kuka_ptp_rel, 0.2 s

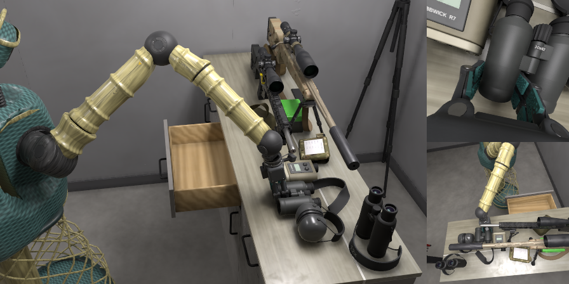R joints 131 17 -62 94 57 -46 -47, 546 -847 1009, 16 -17 -97, -72 -69 0, 60. Torso joints 633. Camera -504 -1350 2076, 64 49 -59, 60 -80 -1

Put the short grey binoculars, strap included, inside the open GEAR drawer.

PTP_REL {A1 1.45, A2 -1.40, A3 -0.58, A4 1.58, A5 0.04, A6 1.25, A7 -0.48}
GRIP(47.4)
